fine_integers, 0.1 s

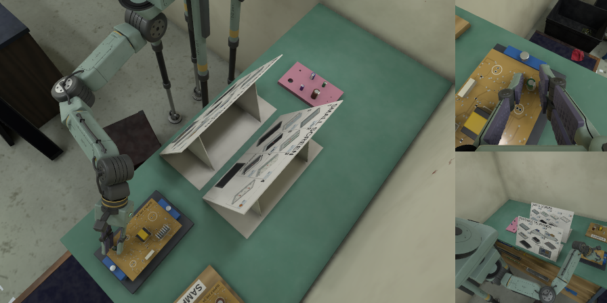R 848 422 72, 64 28 -72, 41 -91 1, 23. Base. Camera 727 700 925, -33 -21 -92, -59 80 3
84783,42153,7158,-27224,-5907,-10995,2278,0,0,0

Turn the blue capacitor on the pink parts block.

84622,42024,8809,-27231,-5914,-10986,2279,-19,-5,0
